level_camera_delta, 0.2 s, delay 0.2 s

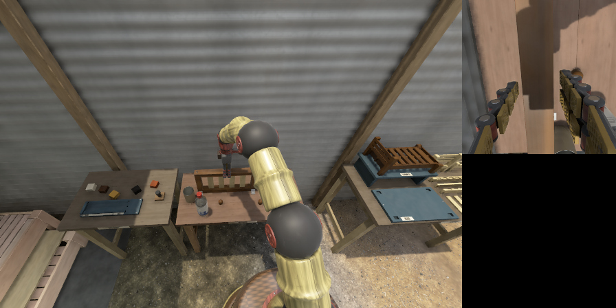R -23 875 678, 0 100 1, 6 1 -100, 54. Camera 1082, 0 73 68, 100 0 0

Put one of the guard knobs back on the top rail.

R499469498500500500500
